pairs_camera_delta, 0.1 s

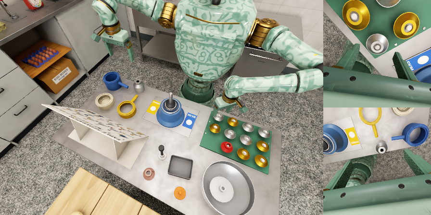R -193 -248 708, 5 56 82, -90 -33 28, 110. L 324 24 804, 4 56 82, -96 26 -13, 73. Base. Camera 758, -4 -57 -82

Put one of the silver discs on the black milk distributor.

R: position x=+0 y=+0 z=+0 | L: position x=+0 y=+14 z=+20
